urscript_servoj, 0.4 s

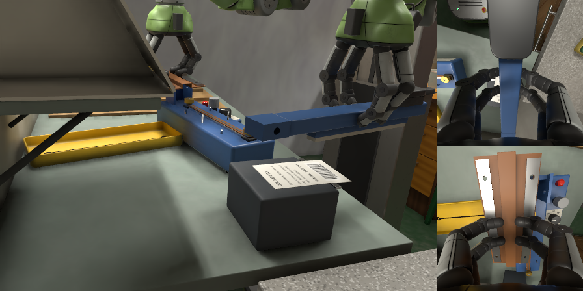R joints -18 16 55 39 123 143 -34, 573 -35 136, 0 0 -100, -100 7 0, 15, tips 18 -17 130, 18 15 130, -18 15 130, -18 -16 130. L joints 26 -7 81 40 117 152 0, 483 396 160, 0 0 -100, 1 100 0, 29, tips 18 22 146, 18 -23 146, -18 -23 146, -18 22 146. Torso joints 821. Base. Camera 926 732 292, -50 -79 -35, -85 52 5
servoj([-0.3201, 0.2815, 0.9639, 0.6837, 2.1541, 2.4980, -0.5957]) # right
rq_move(224) # right
set_thumb([0.018, -0.017, 0.130]) # right
set_index([0.018, 0.015, 0.130]) # right
set_middle([-0.018, 0.015, 0.130]) # right
set_ring([-0.018, -0.016, 0.130]) # right
servoj([0.4588, -0.1171, 1.4194, 0.6944, 2.0399, 2.6468, 0.0020]) # left
rq_move(197) # left
set_thumb([0.018, 0.022, 0.146]) # left
set_index([0.018, -0.023, 0.146]) # left
set_middle([-0.018, -0.023, 0.146]) # left
set_ring([-0.018, 0.022, 0.146]) # left
set_torso([0.821])
set_base([0.000, 0.000, 0.0000])

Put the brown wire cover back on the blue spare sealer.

servoj([-0.4853, 0.4919, 0.7481, 0.6489, 2.2281, 2.4138, -0.4062]) # right
rq_move(254) # right
set_thumb([0.018, -0.006, 0.124]) # right
set_index([0.018, -0.001, 0.120]) # right
set_middle([-0.018, -0.002, 0.120]) # right
set_ring([-0.018, 0.002, 0.119]) # right
servoj([0.4583, -0.1202, 1.4258, 0.6932, 2.0375, 2.6506, -0.0004]) # left
rq_move(226) # left
set_thumb([0.018, -0.011, 0.129]) # left
set_index([0.019, 0.023, 0.118]) # left
set_middle([-0.017, 0.023, 0.118]) # left
set_ring([-0.017, -0.024, 0.118]) # left
set_base([0.000, 0.000, 0.0001])
